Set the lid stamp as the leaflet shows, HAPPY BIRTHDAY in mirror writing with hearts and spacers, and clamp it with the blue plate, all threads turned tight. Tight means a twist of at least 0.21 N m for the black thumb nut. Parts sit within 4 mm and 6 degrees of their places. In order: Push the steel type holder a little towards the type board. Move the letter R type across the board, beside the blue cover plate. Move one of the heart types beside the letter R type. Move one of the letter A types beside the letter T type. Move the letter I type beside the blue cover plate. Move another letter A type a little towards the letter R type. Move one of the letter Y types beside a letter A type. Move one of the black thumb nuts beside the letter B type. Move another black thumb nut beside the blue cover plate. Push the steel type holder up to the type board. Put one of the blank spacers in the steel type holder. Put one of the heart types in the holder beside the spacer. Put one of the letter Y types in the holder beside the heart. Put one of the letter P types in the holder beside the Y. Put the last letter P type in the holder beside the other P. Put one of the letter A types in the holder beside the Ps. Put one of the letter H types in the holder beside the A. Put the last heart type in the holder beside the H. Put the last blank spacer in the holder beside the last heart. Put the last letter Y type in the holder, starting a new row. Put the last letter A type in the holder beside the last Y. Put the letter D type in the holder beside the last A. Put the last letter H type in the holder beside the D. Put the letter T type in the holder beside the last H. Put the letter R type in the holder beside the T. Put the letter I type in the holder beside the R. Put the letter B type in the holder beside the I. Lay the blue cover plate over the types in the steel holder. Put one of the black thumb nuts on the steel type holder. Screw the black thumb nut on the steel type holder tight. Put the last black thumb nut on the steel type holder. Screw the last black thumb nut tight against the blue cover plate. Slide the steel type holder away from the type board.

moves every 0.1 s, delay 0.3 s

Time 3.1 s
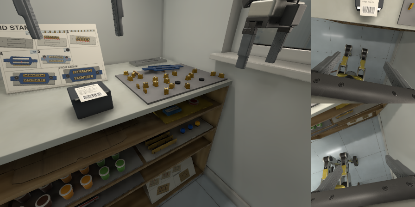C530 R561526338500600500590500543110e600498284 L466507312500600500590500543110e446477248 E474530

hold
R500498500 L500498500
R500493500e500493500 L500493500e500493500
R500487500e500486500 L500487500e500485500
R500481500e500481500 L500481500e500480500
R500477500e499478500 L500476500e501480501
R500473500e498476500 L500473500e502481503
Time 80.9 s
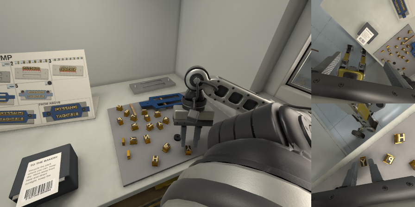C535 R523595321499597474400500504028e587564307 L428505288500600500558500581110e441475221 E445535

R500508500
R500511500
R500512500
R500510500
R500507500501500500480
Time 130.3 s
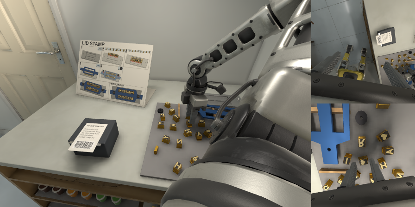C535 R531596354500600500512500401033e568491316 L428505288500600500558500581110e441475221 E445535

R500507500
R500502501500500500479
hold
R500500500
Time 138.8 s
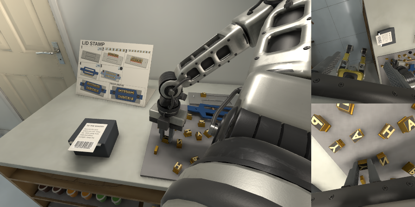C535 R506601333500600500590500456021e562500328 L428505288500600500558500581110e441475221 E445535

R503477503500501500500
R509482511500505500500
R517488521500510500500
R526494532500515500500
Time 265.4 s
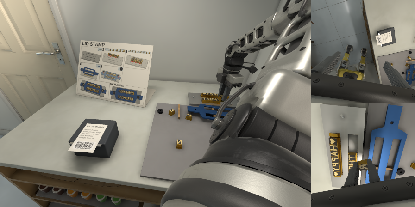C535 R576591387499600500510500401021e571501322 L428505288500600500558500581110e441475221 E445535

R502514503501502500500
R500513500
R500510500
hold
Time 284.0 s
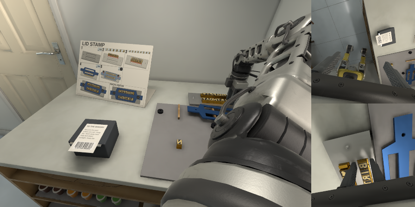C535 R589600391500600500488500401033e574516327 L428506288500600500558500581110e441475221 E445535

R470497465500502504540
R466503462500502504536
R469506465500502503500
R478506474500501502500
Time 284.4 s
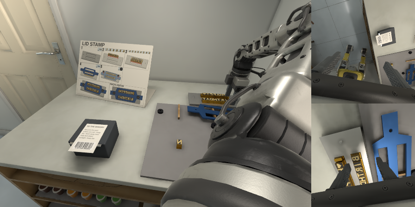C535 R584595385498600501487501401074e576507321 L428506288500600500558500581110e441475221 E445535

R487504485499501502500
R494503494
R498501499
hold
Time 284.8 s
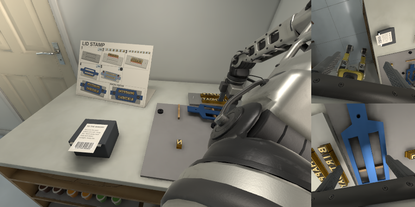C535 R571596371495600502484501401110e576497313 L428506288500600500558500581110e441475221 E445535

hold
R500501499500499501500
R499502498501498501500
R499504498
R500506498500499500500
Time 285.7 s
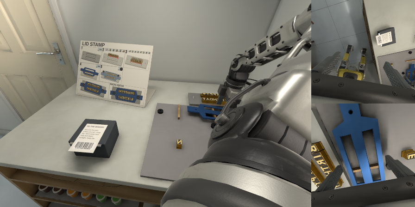C535 R570599369492600501485500401110e577498313 L428506288500600500558500581110e441475221 E445535

hold
R500500500500500500482
hold
hold
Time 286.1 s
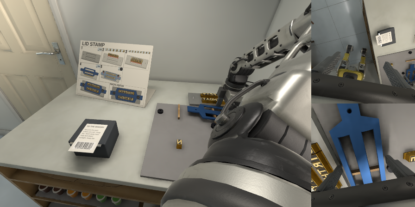C535 R570601369492600501486500401110e577499314 L428506288500600500558500581110e441475221 E445535

hold
R500499500
R500492500
R500484501
R500479501
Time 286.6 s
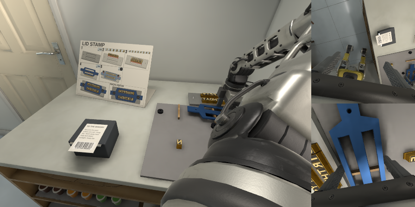C535 R570601369492600501486500401100e577499314 L428506288500600500558500581110e441475221 E445535

R501478503
R502482513500500499500
R504488525500500498500
R505497538500499497500
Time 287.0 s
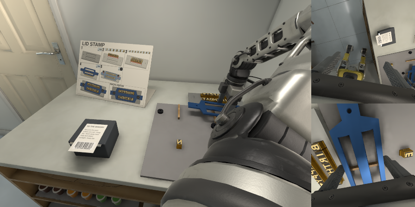C535 R570594369492600501486500401100e577496312 L428506288500600500558500581110e441475221 E445535

R507504547500499497500
R507510548500499497500
R507513544500499496500
R505511532
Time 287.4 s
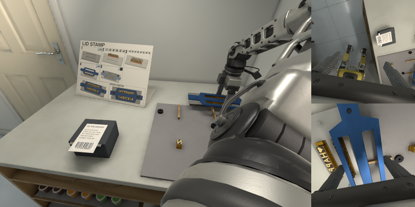C535 R572591382496600500486500401100e575499316 L428506288500600500558500581110e441475221 E445535

R504508520500500498500
R502503510
hold
hold
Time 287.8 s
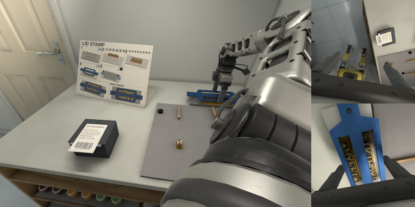C535 R574596398499600500487499401100e571515329 L428506288500600500558500581110e441475221 E445535

hold
R500500500
R500501500
R500502499
R500503499
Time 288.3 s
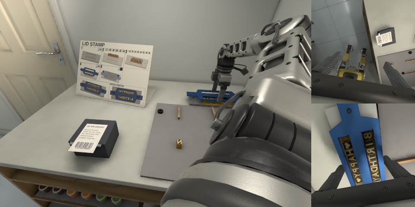C535 R574596400500600500487500401100e570518331 L428506288500600500558500581110e441475221 E445535

R500503500
R500501501
R500500500
R500500498
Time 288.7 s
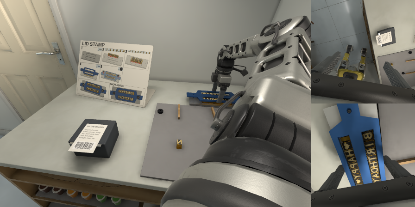C535 R574598399500600500487500401100e570519331 L428506288500600500558500581110e441475221 E445535

hold
R500499500
R500501501
R500503500
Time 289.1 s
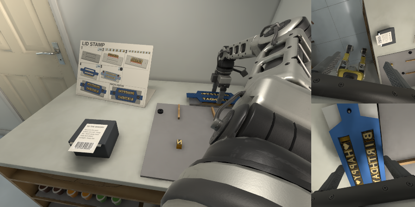C535 R574598399500600500487500401100e570519332 L428506288500600500558500581110e441475221 E445535

R500504500
R500504500
R500504500
R500504500
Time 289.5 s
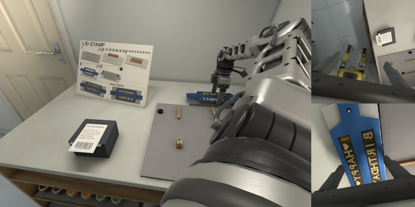C535 R574599399500600500487500401100e570520332 L428506288500600500558500581110e441475221 E445535

R500503500
R500502500
R500502499
hold
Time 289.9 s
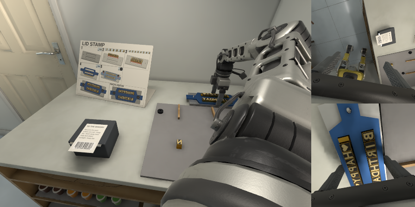C535 R574601399500600500487500401100e569521332 L428506288500600500558500581110e441475221 E445535

hold
R500499500
hold
hold
hold
R500500500500500500510
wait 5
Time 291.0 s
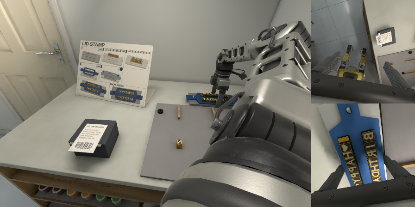C535 R574602400500600500487500401100e569521332 L428506288500600500558500581110e441475221 E445535

R500498500
R500493500
R499488500
R498484499500499500500
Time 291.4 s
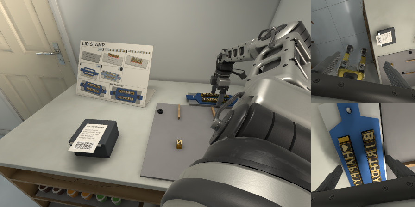C535 R574602400500600500487500401110e569521332 L428506288500600500558500581110e441475221 E445535

R493484497500497500460
R482488494500494500460
R469492490500490500460
R455496486500485500467
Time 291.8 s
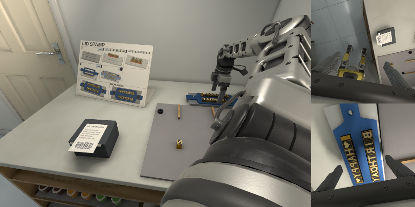C535 R574596399500600500488500401110e570518331 L428506288500600500558500581110e441475221 E445535

R446499483500481500500
R442500481500480500500
R442500481500480501500
R442500482500480501500
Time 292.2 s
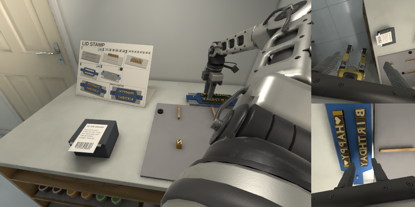C535 R558593394500600500506500400042e569511329 L428506288500600500558500581110e441475221 E445535

R442501481499480500500
R441502481499480500500
R443504482500481501500
R446505483500482501500e486517515
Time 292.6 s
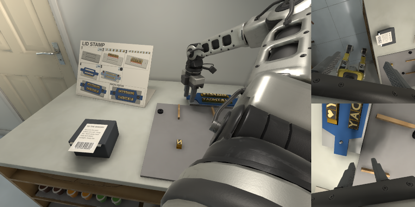C535 R533593386500600500536500407042e567508329 L428506288500600500558500581110e441475221 E445535

R454506485500484501500
R468505490500489501500
R481503495500494501500
R491500498
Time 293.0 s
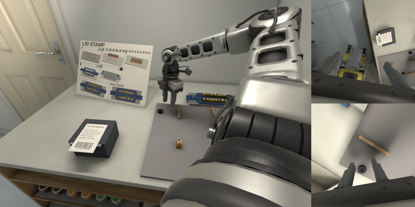C535 R512595380500600500558500419042e562514335 L428506288500600500558500581110e441475221 E445535

hold
hold
R500500500500500500500
hold
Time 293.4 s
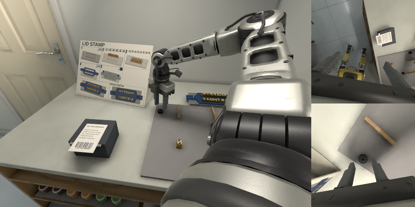C535 R502596376500600500567500426042e558516338 L428506288500600500558500581110e441475221 E445535

hold
R500506501
R500513501
R500517501
R500516500
R500511500
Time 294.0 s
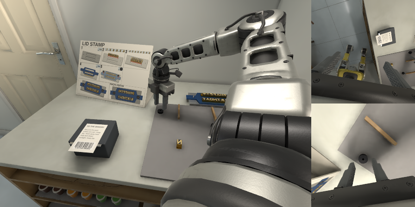C535 R502597377500600500567500426042e557516338 L428506288500600500558500581110e441475221 E445535

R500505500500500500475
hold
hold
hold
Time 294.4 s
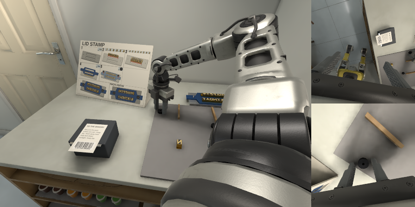C535 R502603377500600500567500426042e556518339 L428506288500600500558500581110e441475221 E445535

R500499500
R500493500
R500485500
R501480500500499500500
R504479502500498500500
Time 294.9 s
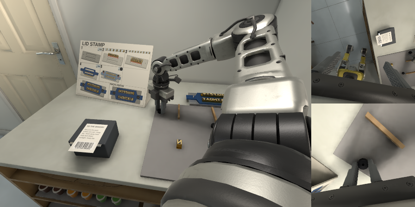C535 R502603377500600500567500426025e556518339 L428506288500600500558500581110e441475221 E445535

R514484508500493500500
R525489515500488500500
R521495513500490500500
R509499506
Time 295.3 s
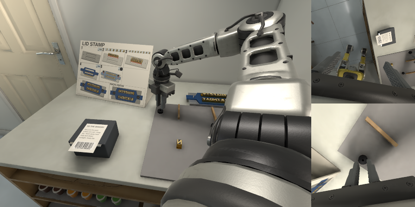C535 R502597377500600500568500426020e558516338 L428506288500600500558500581110e441475221 E445535

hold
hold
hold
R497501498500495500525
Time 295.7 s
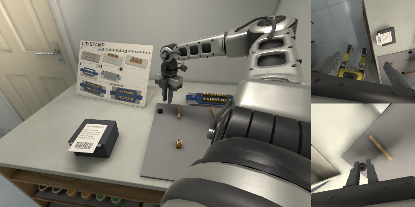C535 R510593382499600500577501436017e562518336 L428506288500600500558500581110e441475221 E445535

R492503495500489500500
R486506492500482500500
R483507490500476500500
R485506491500479500500
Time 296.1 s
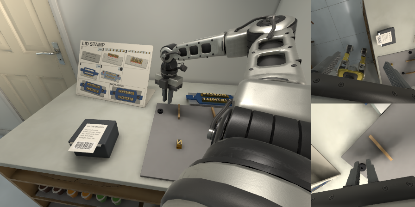C535 R510593381500600500578500438027e562518336 L428506288500600500558500581110e441475221 E445535

R490503493500486500500
R495501496500493500500
hold
hold
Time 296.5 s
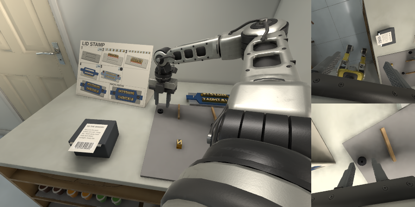C535 R503596378500600500593500463042e560519338 L428506288500600500558500581110e441475221 E445535

hold
R500507501
R499513501
R500517501
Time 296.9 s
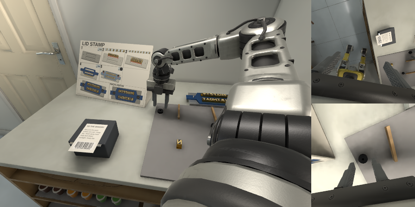C535 R502596377500600500595500469042e559519338 L428506288500600500558500581110e441475221 E445535

R500517500
R500512500
R499505500500500500475
hold
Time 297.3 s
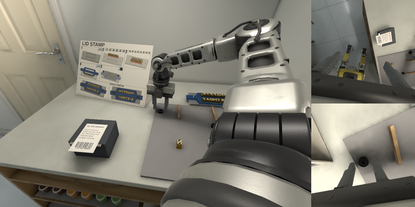C535 R502602377500600500595500469042e558520339 L428506288500600500558500581110e441475221 E445535

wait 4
R500499500
R500492500
R501485500
R502480501
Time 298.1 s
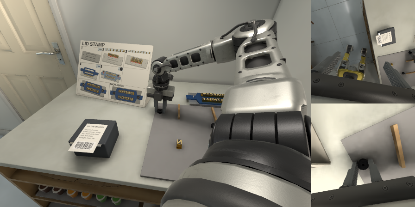C535 R502604377500600500595500469027e557520340 L428506288500600500558500581110e441475221 E445535

R504480502
R514483508500498500500
R526489515500496500500
R539495523500495500500e514503493
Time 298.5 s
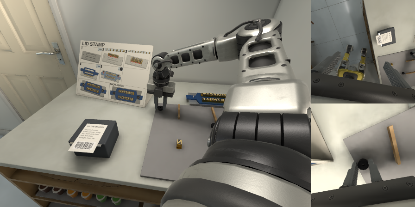C535 R502598377500600500595500469027e558520339 L428506288500600500558500581110e441475221 E445535

R549499529500493499500e511495492
R555501532500492499500e507493494
R556504532500492500500
R553505531500493500500
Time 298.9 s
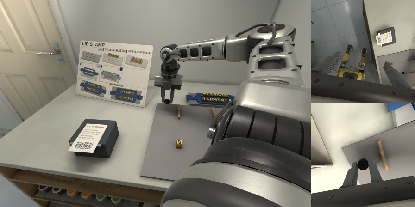C535 R513593383500600500596500474027e564521336 L428506288500600500558500581110e441475221 E445535

R547507528501493499500
R534507520501495499500
R521505512500497499500
R510503506
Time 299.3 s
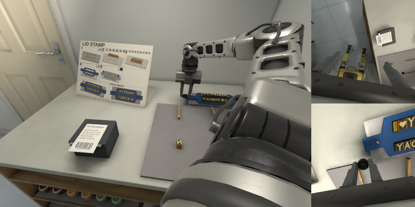C535 R536595397499600499599501485027e567522334 L428506288500600500558500581110e441475221 E445535

R503501502
hold
hold
hold
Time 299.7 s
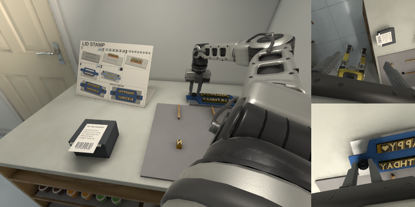C535 R546597403500600499599500490027e566527336 L428506288500600500558500581110e441475221 E445535

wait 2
R500500500
R500502501
R500505501
R500506500
R499505499
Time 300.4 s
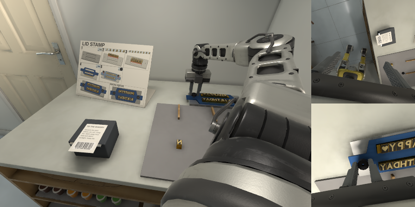C535 R547597403500600500599500490027e566527336 L428506288500600500558500581110e441475221 E445535

R499505499
R500505500
hold
R500500500
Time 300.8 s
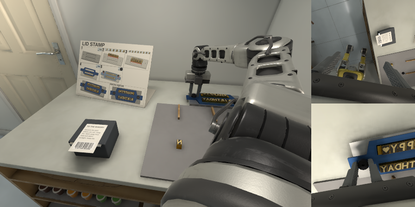C535 R547599403500600500599500490027e566528336 L428506288500600500558500581110e441475221 E445535

hold
hold
hold
hold
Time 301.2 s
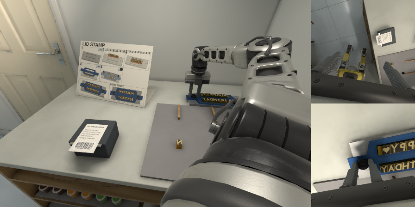C535 R547599403500600500599500490027e566529336 L428506288500600500558500581110e441475221 E445535

hold
R499501500501525500500
R499501500501550500500
R499501500500559501500
R499501500500560501500
R499501500500561501500
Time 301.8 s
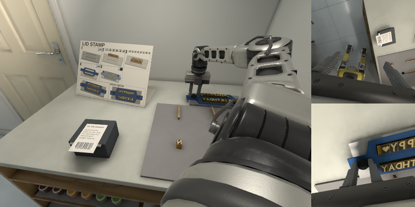C535 R547599403501600500597499476027e566528336 L428506288500600500558500581110e441475221 E445535

R499501500500561501500
R499501500500560501500
R499501500500560500500
R499501500500561500500
